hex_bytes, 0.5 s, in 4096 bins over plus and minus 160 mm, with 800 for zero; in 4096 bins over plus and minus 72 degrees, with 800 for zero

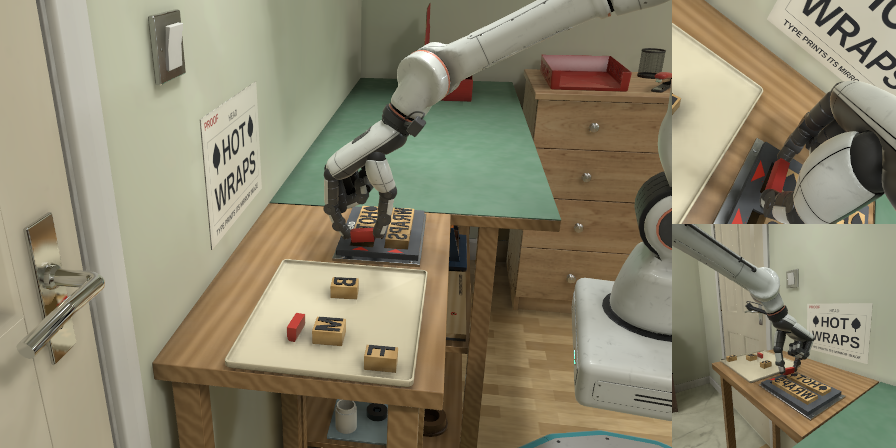R 44 470 1075, 11 99 -1, -97 11 20, 21, tips 22 38 177, 21 96 178, 9 64 89, -14 61 80, -31 59 72. Base. Camera 1320, 0 39 92, 100 1 0

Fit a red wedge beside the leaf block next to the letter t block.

7FC8538547DD8067FFF3E800800800800800800800800800800800800800800800800800800
